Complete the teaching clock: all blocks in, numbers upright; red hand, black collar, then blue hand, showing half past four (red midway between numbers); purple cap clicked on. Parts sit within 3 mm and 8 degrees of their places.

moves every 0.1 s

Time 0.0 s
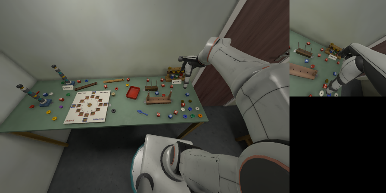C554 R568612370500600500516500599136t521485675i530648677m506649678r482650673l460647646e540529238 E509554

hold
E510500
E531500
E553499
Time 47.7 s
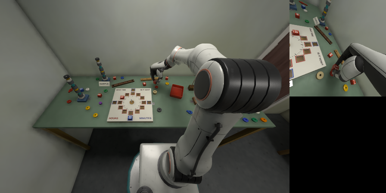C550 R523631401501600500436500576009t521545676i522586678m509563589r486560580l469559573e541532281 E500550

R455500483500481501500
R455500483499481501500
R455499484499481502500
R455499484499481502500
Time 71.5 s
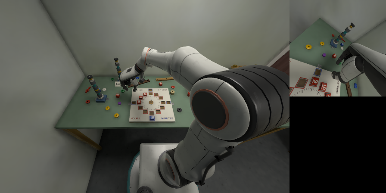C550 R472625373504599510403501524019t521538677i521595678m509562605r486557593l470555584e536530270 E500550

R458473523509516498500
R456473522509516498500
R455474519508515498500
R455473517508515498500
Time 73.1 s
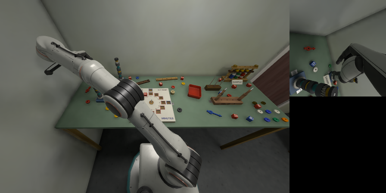C550 R404609394541588524450500586019t521538677i522595678m509562605r486557593l470555584e484560295 E500550

R491551500501503499500
R493547499501502499500
R494540499501502499500
R495533499
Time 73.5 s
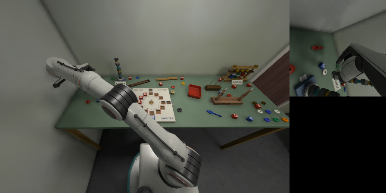C550 R400629394544587523454500589019t521538677i522595678m509562605r486557593l470555584e479566296 E500550

R496528499
R498521499501501500500
R499516499
R501508499
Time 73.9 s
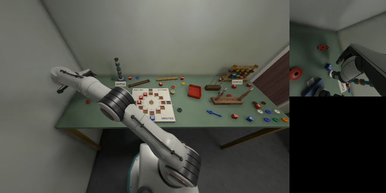C550 R399639393545586523455500589019t521538677i522595678m509562605r486557593l470555584e477570297 E500550

hold
hold
hold
hold
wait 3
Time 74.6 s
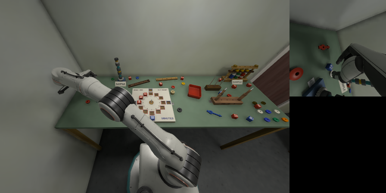C550 R399640393545586523455500589019t521538677i522595678m509562605r486557593l470555584e477569297 E500550

R500508500
R499517500
R500520500
R501515499
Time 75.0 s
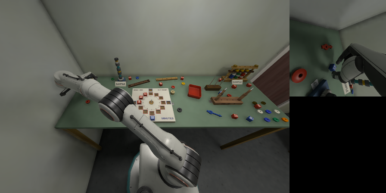C550 R398646394545586523455500589019t521538677i522595678m509562605r486557594l470555584e476571298 E500550

R501507499500500501500
hold
hold
hold
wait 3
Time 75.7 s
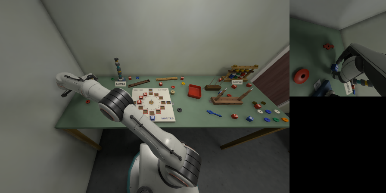C550 R398648394544587523455500589019t521538677i522595678m509562605r486557594l470555584e476572298 E500550

R502498499
hold
R501498499
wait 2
Rt500506500i500495500
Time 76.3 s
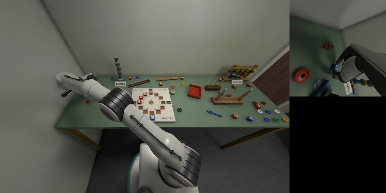C550 R399648394544587523455500589019t521538677i522595678m509562605r486557593l470555584e476571298 E500550

hold
Rt500506500i500495500
Rt500505500i500495500
Rt500505500i500495500
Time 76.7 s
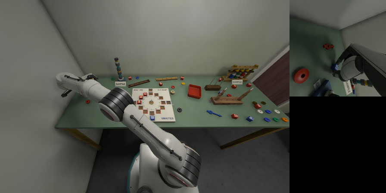C550 R399648394544587523455500589010t522545677i522590678m509562605r486557594l470555584e476571298 E500550

Rt500502499i500497499
Rt501507497i501493497m500500498r500500498l500501498
Rt501513496i502487496m500499495r500500496l501501496
Rt501516495i502486496r500500496
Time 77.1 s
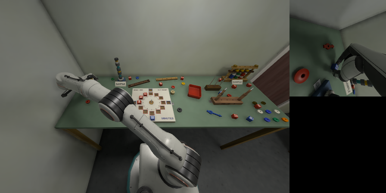C550 R399648394544587523455500589008t522546676i522588678m509562603r486557592l470556582e476571298 E500550

Rt501515496m500500495r500500496l501501496
Rm500500495r500500496l501501497
Rr500501496l501501497
R501493499m500500496r500501496l500501497
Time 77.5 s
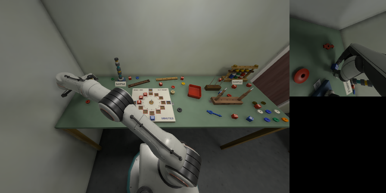C550 R399648394544587523455500589007t521546676i522588678m509562597r486558586l470557578e476571298 E500550

R501482499m500500496r500501496l500501497
R502466499
R504454498m500500496r500501496l500501497
R508447498
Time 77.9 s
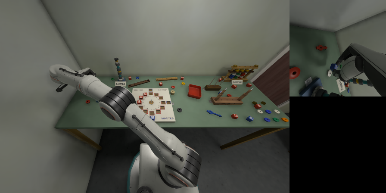C550 R399636393544587523455500589007t521546676i522588678m509562593r486558583l470558575e478568296 E500550

R509444498500501500500m500501497r499501497l500501498
R510445497
R510444496m500502498r499502499
R512445497499501499500
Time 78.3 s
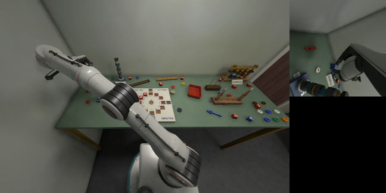C550 R403612393544587523455499589008t521546676i522588678m509563590r486559580l469559573e481563295 E500550

R513445497499502499500
R520450495500503499500
R531457492500504499500
R539470491500506500500
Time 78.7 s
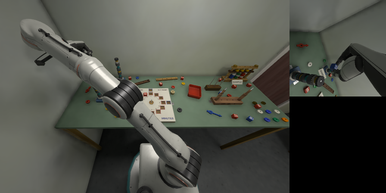C550 R414589390545587520460500592009t521546676i522588678m509564589r485560580l469559573e484559294 E500550

R543490491500507500500
R544504490500508499500
R547512489500509499500
R549516489500511499500
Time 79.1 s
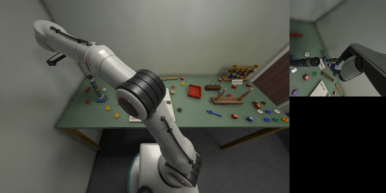C550 R433591386547587515471499596009t521546676i522588678m509564589r485560580l469559573e499545287 E500550

R552519490499513499500
R552519489499514499500
R552518489499515499500
R552518490500516499500
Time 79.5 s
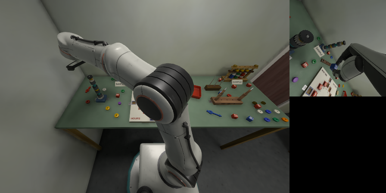C550 R455600381549587504492500600009t521546676i522588678m509564589r485560580l469559573e511537281 E500550

R551518490500517499500
R550519490499518499500
R549518491499519499500
R548517492499520499500
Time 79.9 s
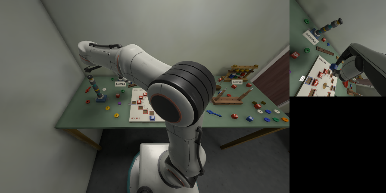C550 R474607377548587493515500599009t521546676i522588678m509564589r485560580l469559573e518534278 E500550

R546516492500520499500
R544516492500519498500
R543515492499519498500
R541514493499520499500
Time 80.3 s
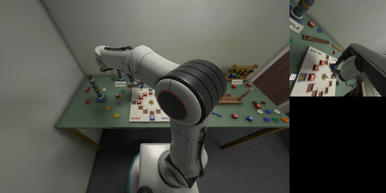C550 R496615372544587477546500589009t521546676i522588678m509564589r485560580l469559573e522533279 E500550

R540514493500520499500
R539513494500519499500
R538513494499519499500
R536513494499519499500
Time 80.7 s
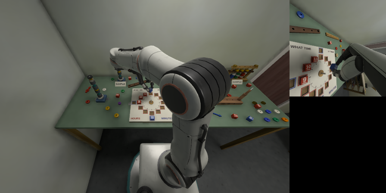C550 R512621369535587465570501571009t521546676i522588678m509564589r485560580l469559573e524533281 E500550

R536513494500520499500
R535511494500519499500
R534511494499519499500
R533511494499519499500
